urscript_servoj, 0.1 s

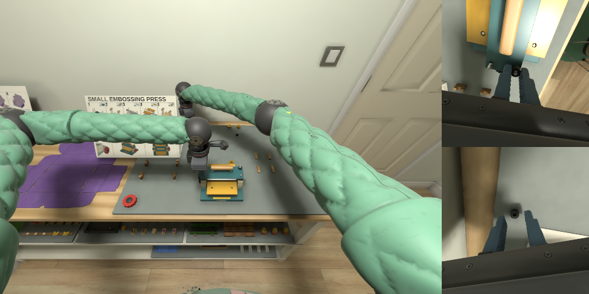R joints 78 -4 -90 45 -99 82 115, 953 187 50, 0 0 -100, -91 -42 0, 30. L joints 80 41 -94 131 77 -87 0, 541 74 128, 0 0 -100, -100 0 0, 14. Torso joints 704. Base. Camera 148 4 665, 71 0 -71, 0 -100 0
servoj([1.3659, -0.0669, -1.5794, 0.7929, -1.7277, 1.4265, 2.0085]) # right
rq_move(186) # right
servoj([1.3963, 0.7147, -1.6390, 2.2810, 1.3414, -1.5228, 0.0052]) # left
rq_move(222) # left
set_torso([0.704])
set_base([0.000, 0.000, 0.0000])

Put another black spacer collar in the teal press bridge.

servoj([1.3658, -0.0672, -1.5793, 0.7918, -1.7276, 1.4263, 2.0077]) # right
servoj([1.3920, 0.7148, -1.6418, 2.2794, 1.3347, -1.5197, 0.0041]) # left
rq_move(254) # left
set_base([0.000, 0.000, -0.0002])
